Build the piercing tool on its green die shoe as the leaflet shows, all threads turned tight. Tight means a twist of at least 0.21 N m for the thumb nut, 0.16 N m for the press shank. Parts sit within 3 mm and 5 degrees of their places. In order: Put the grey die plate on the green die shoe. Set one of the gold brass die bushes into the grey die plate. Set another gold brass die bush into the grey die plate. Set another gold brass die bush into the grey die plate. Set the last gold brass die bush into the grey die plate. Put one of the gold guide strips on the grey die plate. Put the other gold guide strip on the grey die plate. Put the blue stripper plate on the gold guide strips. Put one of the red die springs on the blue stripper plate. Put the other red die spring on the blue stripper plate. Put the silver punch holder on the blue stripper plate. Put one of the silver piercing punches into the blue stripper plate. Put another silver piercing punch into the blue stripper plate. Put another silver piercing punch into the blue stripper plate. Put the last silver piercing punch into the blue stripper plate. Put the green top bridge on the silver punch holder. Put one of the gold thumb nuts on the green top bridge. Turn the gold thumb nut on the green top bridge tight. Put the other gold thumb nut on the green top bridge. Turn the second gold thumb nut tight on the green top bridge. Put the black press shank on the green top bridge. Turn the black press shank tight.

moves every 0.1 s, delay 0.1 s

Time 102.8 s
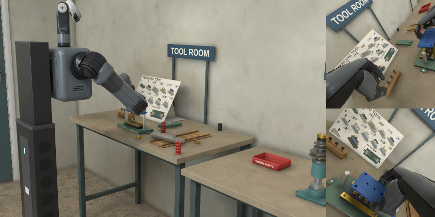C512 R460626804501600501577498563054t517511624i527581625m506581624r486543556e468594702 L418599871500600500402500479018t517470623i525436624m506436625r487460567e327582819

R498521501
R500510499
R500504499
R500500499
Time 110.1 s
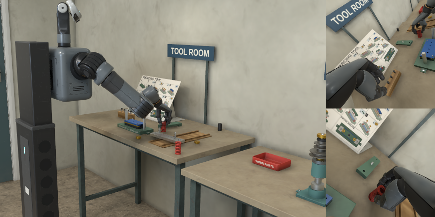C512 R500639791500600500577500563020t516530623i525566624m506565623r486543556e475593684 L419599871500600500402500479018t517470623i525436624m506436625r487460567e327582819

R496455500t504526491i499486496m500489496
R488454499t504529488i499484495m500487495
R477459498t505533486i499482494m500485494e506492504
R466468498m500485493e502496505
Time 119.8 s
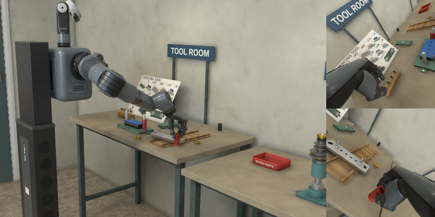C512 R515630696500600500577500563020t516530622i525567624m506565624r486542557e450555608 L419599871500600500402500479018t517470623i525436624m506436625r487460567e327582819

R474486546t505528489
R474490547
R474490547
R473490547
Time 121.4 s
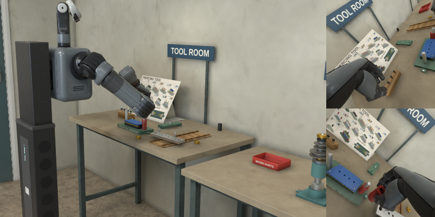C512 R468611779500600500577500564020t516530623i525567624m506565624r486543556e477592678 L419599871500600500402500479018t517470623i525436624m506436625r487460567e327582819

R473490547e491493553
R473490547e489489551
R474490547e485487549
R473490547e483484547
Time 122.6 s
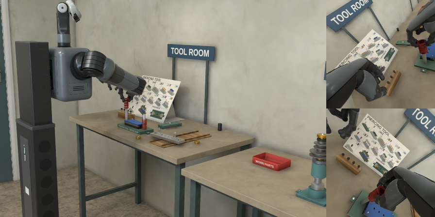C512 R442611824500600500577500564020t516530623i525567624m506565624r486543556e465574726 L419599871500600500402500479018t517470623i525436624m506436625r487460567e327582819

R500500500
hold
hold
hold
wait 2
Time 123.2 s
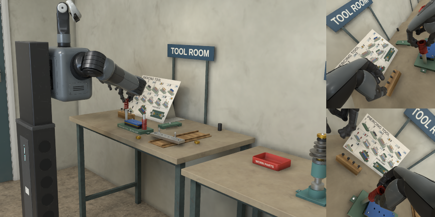C512 R442611823500600501577500564020t516530623i525567624m506565624r486543556e465574726 L419599871500600500402500479018t517470623i525436624m506436625r487460567e327582819

R500503500
R500506500
R500508499
R500507499
R501505500
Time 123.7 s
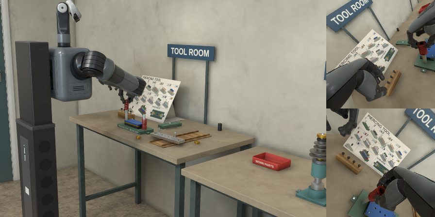C512 R442614823500600501577499564020t516530623i525567624m506565624r486543556e465575726 L419599871500600500402500479018t517470623i525436624m506436625r487460567e327582819

hold
hold
R500499499
R500501499
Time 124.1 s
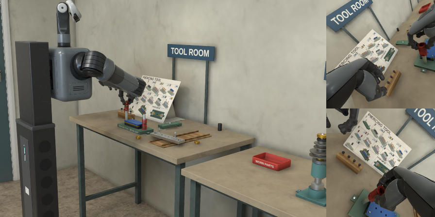C512 R443615824500600501577500564020t516530623i525567624m506565624r486543556e465576725 L419599871500600500402500479018t517470623i525436624m506436625r487460567e327582819

R500510499
R500520500
R500526500
R500529499e497507497
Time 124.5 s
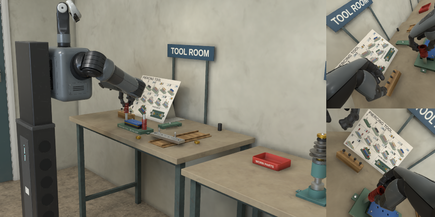C512 R442620823500600500577500564020t516530623i525567624m506565624r486543556e464577725 L418599871500600500402500479018t517470623i525436624m506436625r487460567e327582819

R501528499
R501525499
R501519499m500488495
R501513500t503522492i499487496m500491496
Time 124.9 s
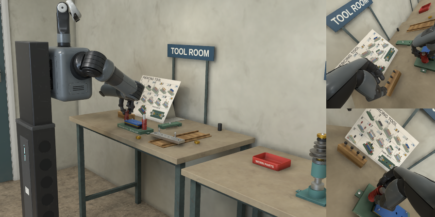C512 R442632823500600501577499564020t517530623i525567624m506564623r486543556e462581724 L418599871500600500402500479018t517470623i525436624m506436625r487460567e327582819

R501506500t501508498i500496499m500497499
R501502499t500499500i500501500m500501500
Rt500499500i500501500m500501500
Rt500499500i500502500m500502500
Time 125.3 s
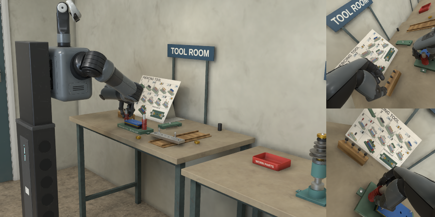C512 R442635823500600501577499564022t517528623i525568624m506565624r486543556e462582723 L418599871500600500402500479018t517470623i525436624m506436625r487460567e327582819

R500500500t500499500i500502500m500502500
Rt500493500i501506500m500506500r500499502
Rt500492500r500499505
Ri500503500m500505500r500497506
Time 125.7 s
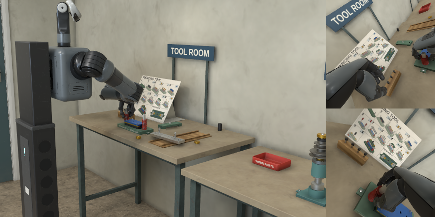C512 R443635823500600501577499564031t517524623i526572624m506569624r487542557e462582723 L419599871500600500402500479018t517470623i525436624m506436625r487460567e327582819

R500499500t500498500m500503500r500498506
R500490499m500502501r500499505
R501477498t500499501i500502501m500503501r500500504
R505466493t500493500i501507500m500508500e514490496
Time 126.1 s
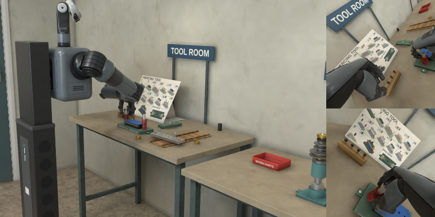C512 R443632823500600501577499564038t517520623i526574624m506574624r487540564e462582723 L419599871500600500402500479018t517470623i525436624m506436625r487460567e327582819

R512461485500500499500t500489500i501511500m500512500r500500502e521488490
R521469474500499499500t500490500
R528482464
R532494459
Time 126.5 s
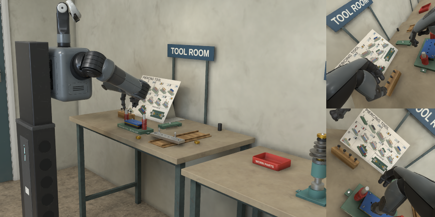C512 R449619815501600501576498565059t517509624i527584625m506585624r487540567e470578718 L418599871500600500402500479018t517470623i525436624m506436625r487460567e327582819

R533500458500499500500e525501455
R533503458e523498453
R533503458499499499500
R532503459499499499500
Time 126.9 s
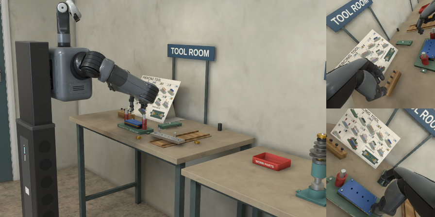C512 R464618797501600502575498566061t517508624i527585624m506586624r487540567e481579699 L419599871500600500402500479018t517470623i525436624m506436625r487460567e327582819

R532502459500499500500
R532503459500499500500e510490449
R533503458500499500500e507485449
R533502459500499500500e503484450
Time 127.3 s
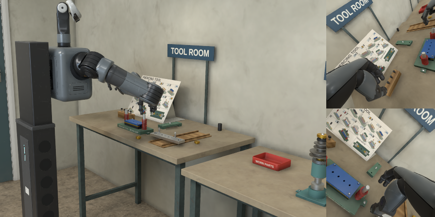C512 R478620779502600502574497567061t517508624i527585624m506586624r487540567e487576676 L419599871500600500402500479018t517470623i525436624m506436625r487460567e327582819

R532502459500499500500e499483451
R532502459500499499500e497478453
R532503459499499499500
R532505460
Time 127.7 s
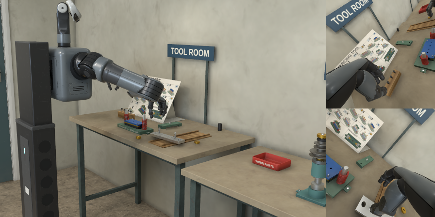C512 R493621761503600502573496568061t517508624i527585624m506586624r487540567e487568654 L419599871500600500402500479018t517470623i525436624m506436625r487460567e327582819

R532509461500499500500
R526520467
R519532475500499500500
R511532486
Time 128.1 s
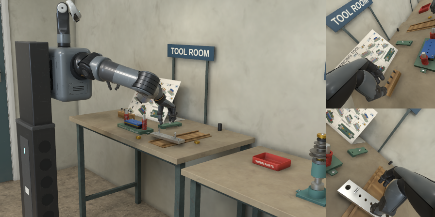C512 R505627745502600502572497569061t517508624i527585624m506586624r487540567e483559639 L419599871500600500402500479018t517470623i525436624m506436625r487460567e327582819

R505524495
R501514500
R500507500
hold
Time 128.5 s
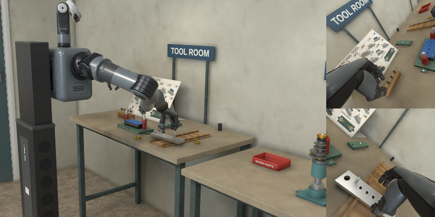C512 R507636743502600502572497570061t517508624i527585624m506586624r487540567e481563637 L419599871500600500402500479018t517470623i525436624m506436625r487460567e327582819

hold
hold
R497509504e501506505
R494519507500501499500e500515508
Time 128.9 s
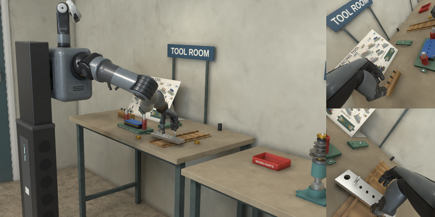C512 R507637743503600502572497570061t517508624i527585624m506586624r487540567e481563637 L419599871500600500402500479018t517470623i525436624m506436625r487460567e327582819

R495522506
R498519503t500504500i500497500m500497500
R499512501t500506500i499495500m500495500
R500505500501500500500i499495500m500495500
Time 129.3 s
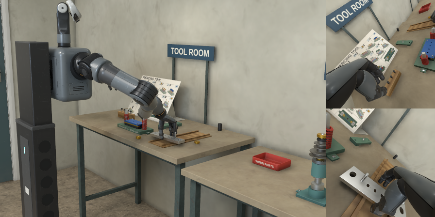C512 R505646745503600502572496569058t517509624i527584624m506585624r487540567e480570640 L419599871500600500402500479018t517470623i525436624m506436625r487460567e327582819

R500502500t500504500i500495500m500495500
R500501500t500499500i500495500m500495500
R500501500i500495500m500495500
Ri500495500m500495500
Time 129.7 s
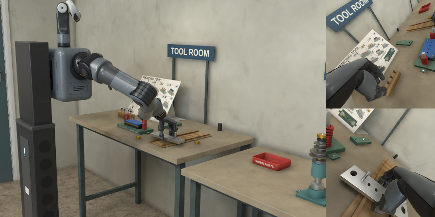C512 R505647745503600503572496569049t517512624i526578625m506578625r487540567e480571641 L418599871500600500402500479018t517470623i525436624m506436625r487460567e327582819

Ri500501500m500495500
Rt501515498i500494499m500494498r500500499
Rt502530494i499487497m500488496r500500497
R499498499t504541488i498480495m500482493
R500493500t504539489m500481494r500500497
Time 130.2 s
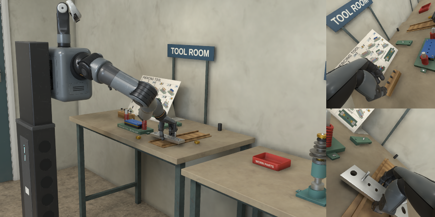C512 R505647745503600503572496569045t517515623i526575624m506576624r487540565e480571641 L419599871500600500402500479018t517470623i525436624m506436625r487460567e327582819

R500482500t504540488i498478495m500479493r500500497
R499469502r500500497
R495455506r500500497
R490445511
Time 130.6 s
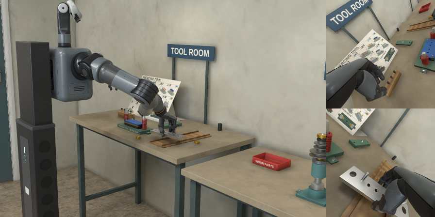C512 R505640745503600502573496569044t516514624i526574625m506574624r487540561e480568639 L419599871500600500402500479018t517470623i525436624m506436625r487460567e327582819

R484446519i498480495r500500497e510485511
R479455527500501500500e512495521
R473468534e513507532
R470477539500501500500r500501499e512516540
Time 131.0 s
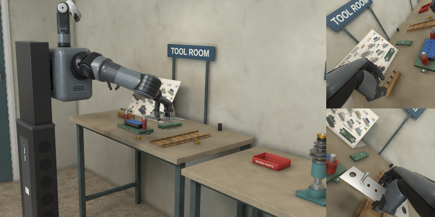C512 R498620754503600503573496568044t516514624i526574625m506574624r487540558e484563644 L419599871500600500402500479018t517470623i525436624m506436625r487460567e327582819

R468484541500502500500e510519546
R468487541e506518550
R466489541500501500500r500501499e503516551
R467490541501501501500e500512551
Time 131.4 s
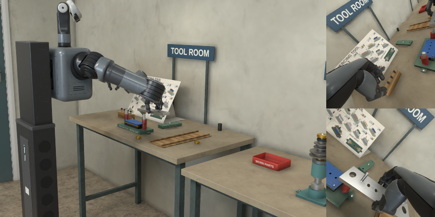C512 R484615772503600502574496567044t516514624i526574625m506574624r487541558e488571663 L419599871500600500402500479018t517470623i525436624m506436625r487460567e327582819

R468489541501501500500e496510552
R468489541500501500500e493507553
R467489541501501500500e490503553
R467491540501502500500e487501550
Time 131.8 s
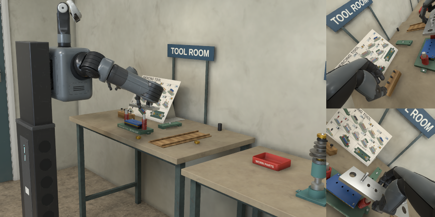C512 R470612791503600502576497565044t516514624i526574625m506574624r487542557e486576686 L419599871500600500402500479018t517470623i525436624m506436625r487460567e327582819

R471500537e484501544
R475510531e483504534
R485515517e488505518
R495514505t506542487r500501500e495505504
